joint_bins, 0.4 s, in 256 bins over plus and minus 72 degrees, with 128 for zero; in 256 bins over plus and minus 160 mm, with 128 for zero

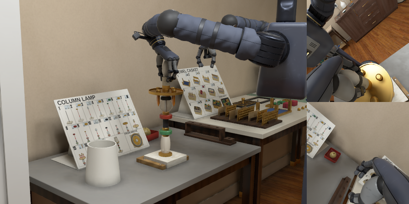R joints 109 59 -89 137 72 -94 87, 432 -209 388, 0 0 -100, 98 -21 0, 44, tips 15 18 125, 24 77 126, 7 77 126, -10 40 66, -22 39 59. L joints 106 19 -105 74 130 -114 -140, 484 122 356, 0 0 -100, 96 -29 0, 23, tips 14 -27 124, 24 -65 126, 6 -66 125, -10 -43 56, -22 -42 51. Torso joints 729. Base. Camera -208 1562 560, 45 -87 -19, -89 -46 0

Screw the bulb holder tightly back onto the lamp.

128 128 128 128 128 128 128 117 128 128 128 128 128 128 128 128 128 128 128 128 128 128 128 128 130 127 128 132 132 136 88 128 140 130 129 119 129 128 120 129 128 128 128 128 128 128 128 128 128 128
